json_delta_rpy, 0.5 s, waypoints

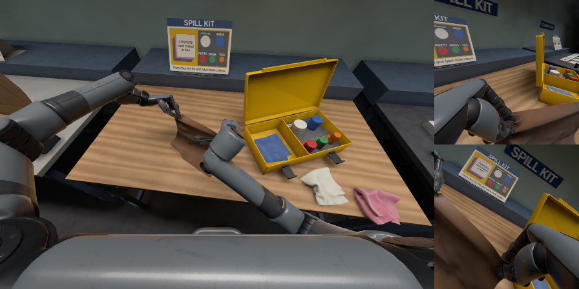R 487 -29 186, 22 6 -97, 95 -26 19, 0, tips 16 39 124, 24 49 124, 6 48 125, -14 43 56. L 621 185 187, -36 -59 -72, -84 54 -3, 0, tips 16 -37 124, 24 -48 124, 6 -48 125, -14 -42 56. Base. Head 0 55. Camera 122 0 659, 57 0 -82, 0 -100 0

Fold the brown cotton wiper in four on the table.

{"right": {"position": {"x": 39.8, "y": -25.1, "z": -39.6}, "rotation": {"roll": 0.9, "pitch": 7.0, "yaw": -2.9}, "thumb": {"thumb_x": 3.0, "thumb_y": 19.9, "thumb_z": -7.4}, "index": {"index_x": -0.8, "index_y": -9.5, "index_z": -4.3}, "middle": {"middle_x": 0.0, "middle_y": -8.7, "middle_z": -4.9}, "ring": {"ring_x": 0.1, "ring_y": -0.1, "ring_z": 0.3}}, "left": {"position": {"x": 39.5, "y": -24.1, "z": -40.4}, "rotation": {"roll": 0.5, "pitch": -0.2, "yaw": 0.1}, "thumb": {"thumb_x": 2.7, "thumb_y": -20.2, "thumb_z": -6.6}, "index": {"index_x": -0.9, "index_y": 9.3, "index_z": -3.4}, "middle": {"middle_x": 0.0, "middle_y": 8.2, "middle_z": -4.6}, "ring": {"ring_x": 0.2, "ring_y": 0.8, "ring_z": 0.5}}}
